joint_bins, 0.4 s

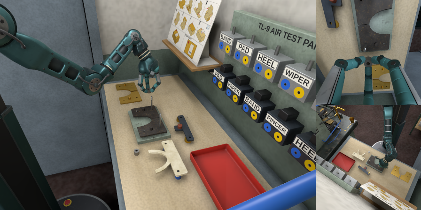R joints -54 37 84 -38 -101 -126, 425 367 154, 0 -1 -100, -97 24 0, 16, tips 0 -17 152, 14 8 152, -14 8 152. Torso joints 749. Base. Camera 519 -482 655, -5 82 -57, 100 7 1

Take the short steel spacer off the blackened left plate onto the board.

104 141 62 119 136 204 3 128 128 128 128 128 128 128 128 128 128 128 128 128
